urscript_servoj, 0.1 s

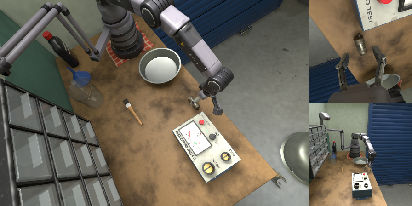R joints 33 77 45 -6 70 -164, 470 -322 79, -22 3 -97, -71 -69 14, 56. Camera 452 -599 707, -25 33 -91, 95 25 -17
servoj([0.5683, 1.3363, 0.7913, -0.0994, 1.2236, -2.8573])
rq_move(100)

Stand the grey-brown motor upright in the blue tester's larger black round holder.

servoj([0.5714, 1.3645, 0.7925, -0.1015, 1.1937, -2.8565])
